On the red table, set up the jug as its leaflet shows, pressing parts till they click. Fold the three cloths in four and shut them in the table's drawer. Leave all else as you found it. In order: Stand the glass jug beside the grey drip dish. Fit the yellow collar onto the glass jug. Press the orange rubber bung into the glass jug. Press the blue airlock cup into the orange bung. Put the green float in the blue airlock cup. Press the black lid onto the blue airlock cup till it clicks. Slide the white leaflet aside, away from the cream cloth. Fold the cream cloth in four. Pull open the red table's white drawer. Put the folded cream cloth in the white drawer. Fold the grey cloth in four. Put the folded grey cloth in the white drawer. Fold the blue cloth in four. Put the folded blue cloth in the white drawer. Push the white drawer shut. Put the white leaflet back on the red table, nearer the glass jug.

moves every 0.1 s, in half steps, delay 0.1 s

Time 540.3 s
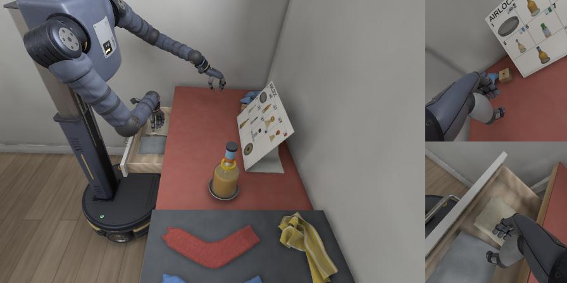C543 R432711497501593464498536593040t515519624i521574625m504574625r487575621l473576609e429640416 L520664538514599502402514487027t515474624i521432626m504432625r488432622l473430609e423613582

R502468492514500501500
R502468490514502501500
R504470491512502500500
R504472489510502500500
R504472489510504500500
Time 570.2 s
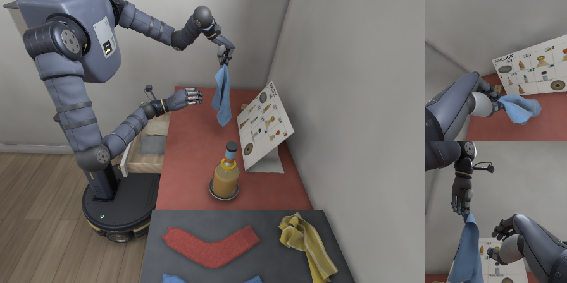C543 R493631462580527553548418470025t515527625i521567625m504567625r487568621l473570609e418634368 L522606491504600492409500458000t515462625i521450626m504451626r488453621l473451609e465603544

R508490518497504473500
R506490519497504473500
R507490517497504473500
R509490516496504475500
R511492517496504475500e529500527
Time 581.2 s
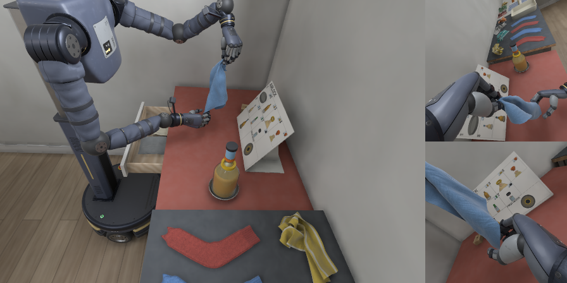C543 R502667483545521587589500454024t515527625i521566625m504567625r487567621l473569609e405647396 L522601488489599494450500587000t515462625i521450626m504451626r488453621l473451609e465597553

Rt500505500i500496500m500495500r500496500l500495500
Rt500505500i500496500m500495500r500496500l500495500
Rt500505500i500496500m500495500r500496500l500495500
Rt500505500i500496500m500495500r500496500l500495500
Rt500505500i500496500m500495500r500496500l500494500
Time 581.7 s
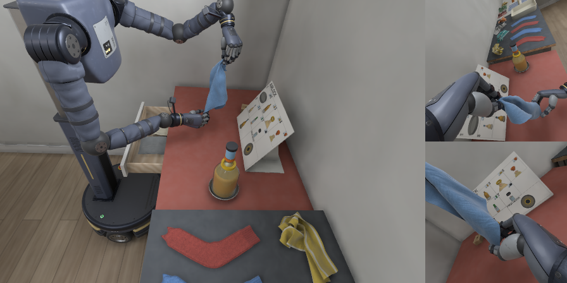C543 R502667483545521587589500454007t515536625i521560625m504558625r487560621l472560609e405647396 L522601488489599494450500587000t515462625i521450626m504451626r488453621l473451609e465597553

Rt500505500i500496500m500495500r500496500l500495500
Rt500505500i500496500m500495500r500495500l500495500
Rt500504500i500495500m500495500r500495500l500495500
Rt500506500i500495500m500495500r500495500l500494500
Ri500494499m500494499r500495500
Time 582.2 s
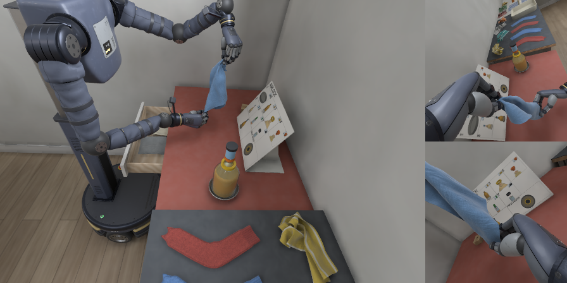C543 R502667483545521587589500454000t515541626i521555626m504552626r487553621l472552610e405647396 L522601488489599494450500587000t515462625i521450626m504451626r488453621l473451609e465597553

Ri500493499r500495500
Rt499509497i499495498m500497498r500496500
Rt500515495i499493497m501496497
Rt500520493i499490496m501495497
Rt501521493i499489496m501494497
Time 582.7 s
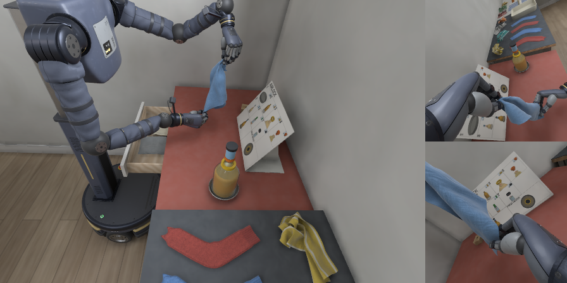C543 R502667483545521587589500454000t516542626i522554626m504550626r487547622l472549609e405647396 L522601488489599494450500587000t515462625i521450626m504451626r488453621l473451609e465597553

hold
hold
hold
hold
hold
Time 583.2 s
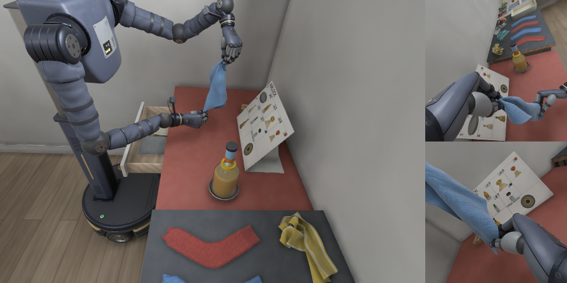C543 R502667483545521587589500454000t517544626i522555626m504550626r487547622l472549609e405647396 L522601488489599494450500587000t515462625i521450626m504451626r488453621l473451609e465597553

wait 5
R503496492496500501500 L500500506497494501500
R505494485493498502500 L499502515497488503500
R505492480492498504500 L498502518497486503500
R505492480490498505500 L498504518495486502500
R507490479490498505500 L498504518495484502500
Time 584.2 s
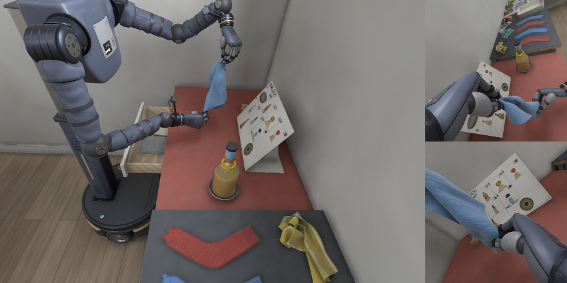C543 R503666479544526586589500455000t517544626i522555627m504550626r487547622l472549609e407646392 L521601491488599491443501582000t515462625i521450626m504451626r488453621l473451609e463598555

R507490479490496505500 L498504518497482503500
R507488479490496505500 L497506520497482503500
R507488479490496505500 L495506520494482504500
R507486479490496505500 L495506520494480504500
R508486477487496506500 L497508520496480505500
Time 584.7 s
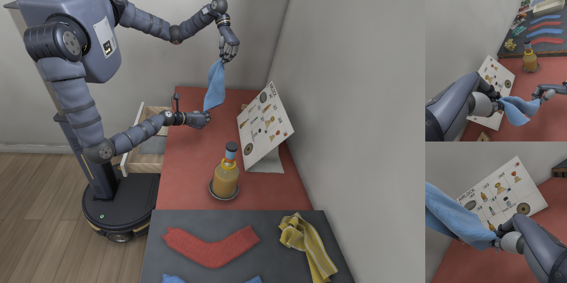C543 R505663474540536584590499457000t517544626i522555627m504550626r487547622l472549609e415641382 L521602496487598484430503571000t515462625i521450626m504451626r488453621l473451609e459601559

R510484478487496506500 L497510520496480505500
R510482478487496506500 L495510520495478502500
R510482478487496506500 L495510520495478502500
R510480478487496506500 L494512521494478504500
R509478480487496506500 L495514520494476506500
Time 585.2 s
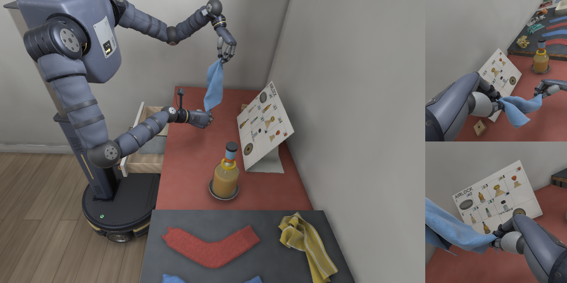C543 R507659468535548581592500461000t517544625i522555627m504550626r487547622l472549609e424634372 L520605501488597477417503556000t515462625i521450626m504451626r488453621l473451609e454604564

R511478481485496505500 L496514518494476504500
R511478481485496507500 L494516517496476505500
R511476481485496507500e540458476 L494516517494476504500
R512474483485494505500 L494516517494476504500
R512472483485496505500 L492518516494476504500
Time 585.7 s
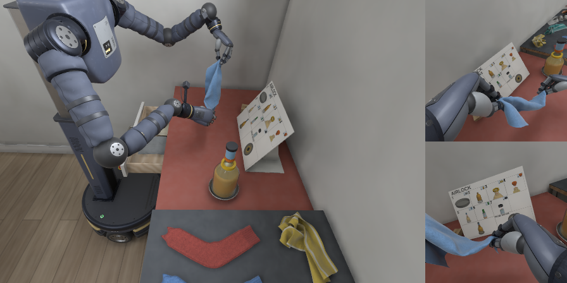C543 R510654462529560574593500464000t517544625i522555627m504550626r487547622l472549609e433625365 L518609506490595469406502535000t515462625i521450626m504451626r488453621l473451609e447608568

R512472485485496507500 L493520514492476504500
R512472485485496507500 L493520514492476504500
R513472488485496505500 L493520513493476502500
R513472488485496505500 L492520510493478502500
R513470488483496505500 L492520510492478504500
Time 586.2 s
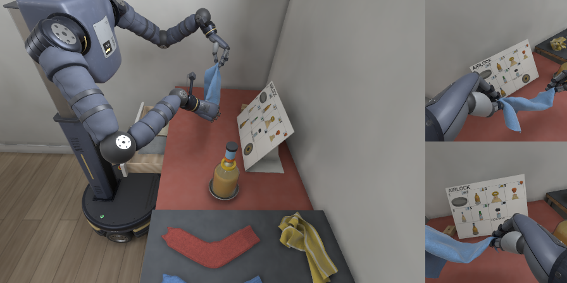C543 R513647458522572566594500467000t517545625i522555627m504550626r487547622l472549609e442616362 L517615509495592461401500513000t515462625i521450626m504451626r488453621l473451609e440613571

R512468490483498505500 L492522510491478501500
R512470491483498505500 L493524508491478501500
R513470494483498505500e534466506 L494524506491478501500e470516506
R512470496482498504500 L492522504490478499500
R512468496482498504500 L492524504490480499500
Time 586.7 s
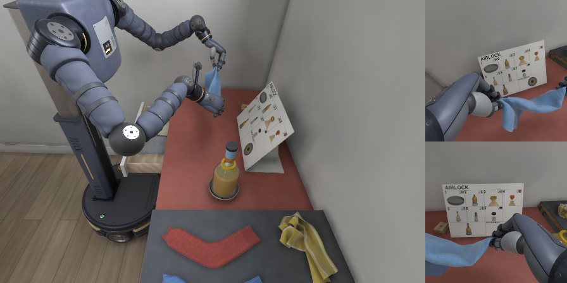C543 R516639455518582554595500469000t517545625i522556627m504550626r487547622l472549609e449607362 L515620511503588453400500492000t515462625i521450626m504451626r488453621l473451609e432617573

R511468498482498502500 L493522502491480497500
R511468498482500502500 L493522502489480496500
R511470500482500502500 L492524499489482496500
R510470501482500502500 L492524499489484496500
R510472501482500502500 L492522497489484496500
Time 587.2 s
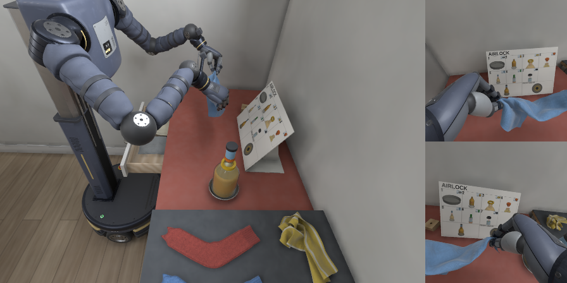C543 R519631454515590540595497470000t517545625i522556627m504550626r487547622l472549609e457600367 L513627511515583446403501474000t515462625i521450626m504451626r488453621l473451609e423624572

R509472503483500500500 L493524495489482494500
R509472503483500500500 L493524495489484494500
R509472505483500500500 L494522494489484494500
R510472508483500500500e527468527 L494520494487484493500
R509472510483500500500 L493522491487486493500
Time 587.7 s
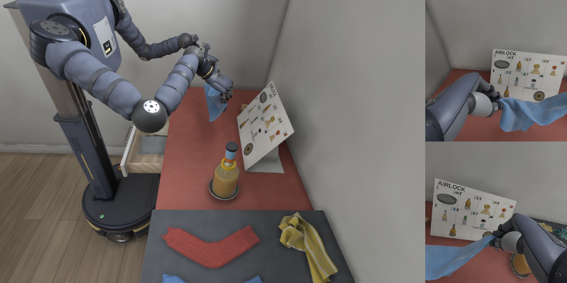C543 R522624454515596525595493471000t517545625i522556627m504550626r487547622l472549609e464594373 L512632510528575441409502460000t515462625i521450626m504451626r488453621l473451609e414631567

R508474507483500500500 L494522492490486492500
R507476509483500500500 L495520490490486492500
R507476509484500498500 L496518488489486494500
R507476511484500498500 L496518488489486494500
R507478511483500500500 L496518488490486492500
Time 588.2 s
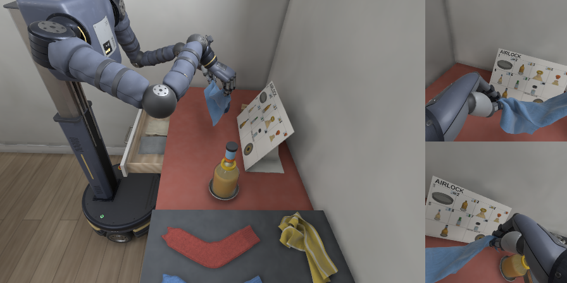C543 R524617456515598509595488472000t517545625i522556627m504550626r487547622l472549609e470587381 L511638507540567438415503448000t515462625i521450626m504451626r488453621l473451609e405638559

R506480513485500501500 L496518488490486492500
R506480513485500499500 L497516486489488494500
R505480510485502499500 L497516486489488494500
R504480512485502499500 L497514486491488495500
R504484512485500499500 L497514486491488495500
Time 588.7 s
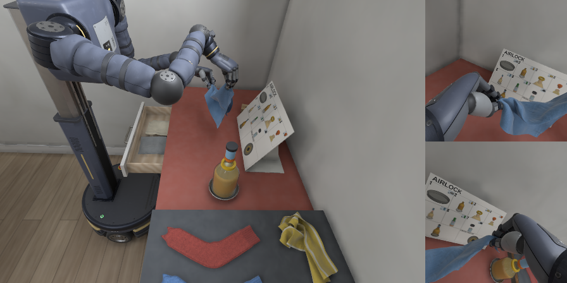C543 R526611459515599495595484474000t517545625i522556627m504550626r487547622l472549609e474581389 L511642503552558437422503438000t515462625i521450626m504451626r488453621l473451609e397644547

R504484512487500500500 L497512486491488495500
R504484512487500500500 L498512487491490495500
R504486512487500500500 L498512487493490495500e483506471
R502488511489500500500 L498510487493490495500e487504476
R502488511489500500500 L498508487493490495500e487502476
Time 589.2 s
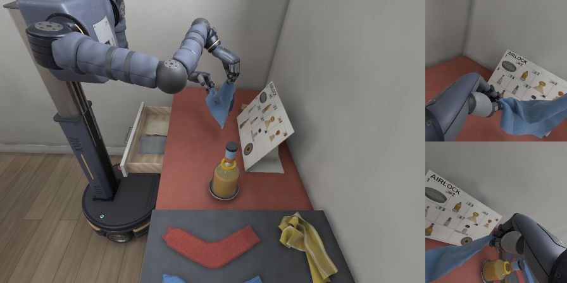C543 R527607461515597483595481476000t517545625i522556627m504550626r487547622l472549609e476576397 L511645500561551439429501430000t515462625i521450626m504451626r488453621l473451609e391646536

R502488511492500499500 L498508489492492497500e489502477
R502494507496500499500 L498504493496496499500e495502485
R499498502498500499500 Le499502496
R500500500
hold
hold
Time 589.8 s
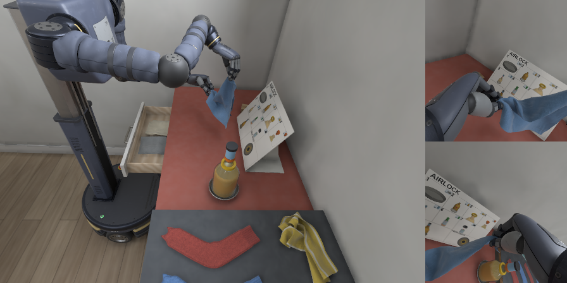C543 R528606463516596478595479477000t517545625i522556627m504550626r487547622l472549609e477574401 L511646498564547440432500427000t515462625i521450626m504451626r488453621l473451609e389647532

Lt502485495i499508497m501502498r499497501l499498501
Lt501497498i500494501m500493500r499489501l499494501
Lt500510499i500485500m500484500r500483501l499483501
Lt500513500i500483500m500486500r500483500l500481500
Lt500514500i499488498m500487500r501489499
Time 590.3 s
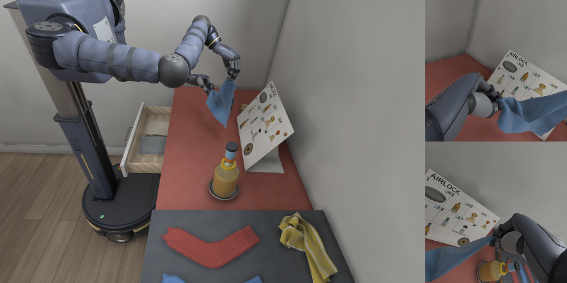C543 R528606463516596478595479477000t517545625i522556627m504550626r487547622l472549609e477574401 L511646498564547440432500427003t515462624i521445627m504444626r487443622l472443610e389647532

Lt500507500i500492499r500493499l501493499
Lt500502500
hold
hold
hold
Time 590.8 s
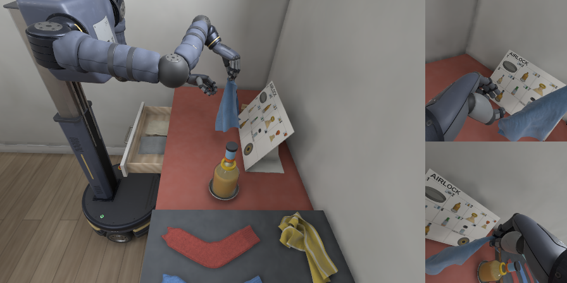C543 R528606463516596478595479477000t517545625i522556627m504550626r487547622l472549609e477574401 L511646498564547440432500427030t515476625i521431625m504431626r487430621l472429609e389647532

hold
hold
hold
hold
hold
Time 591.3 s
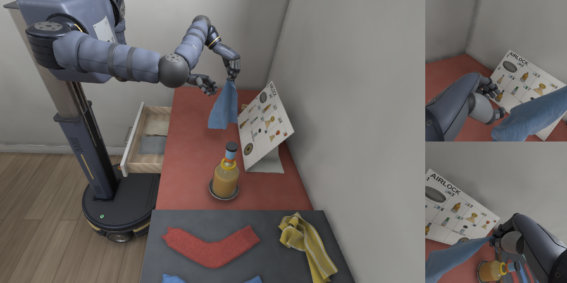C543 R528606463516596478595479477000t517545625i522556627m504550626r487547622l472549609e477574401 L511646498564547440432500427030t515475625i521431625m504431626r487430621l472429609e389647532

hold
L497498503500498500500
L491496507e497496516
L487492512501498503500e496494530
L484492515503498503500e494494530
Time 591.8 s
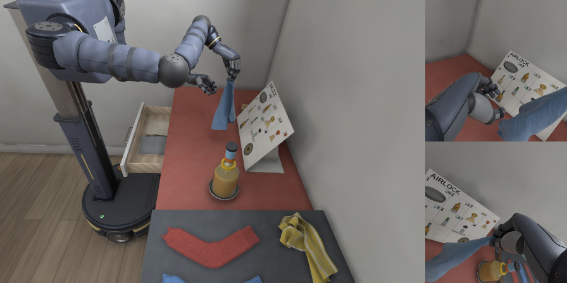C543 R528606463516596478595479477000t517545625i522556627m504550626r487547622l472549609e477574401 L510645499565547440433500426030t515475625i521431625m504431626r487430621l472429609e388647533

R500500500 L481494517503498503500e488494521
L479496516502496501500e483496513
L476496513500494500500
L476502508499494497500
L477506505496494494500
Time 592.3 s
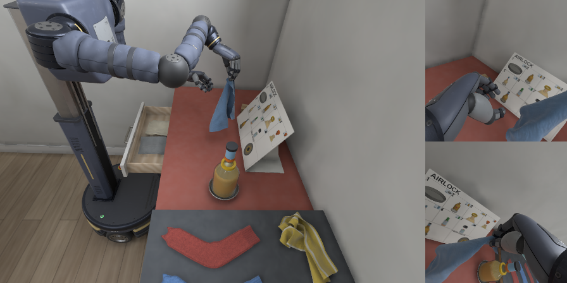C543 R528606463516596478595479477000t517545625i522556627m504550626r487547622l472549609e477574401 L505644503566550444435500424030t515475625i521431625m504431626r487430621l472429609e384646538

L476512502494492492500e455494482
L475514499493492489500e455492484
L473518497491492488500e454492481
L476520496491490488500e455492471
L477520494491490488500e457492461
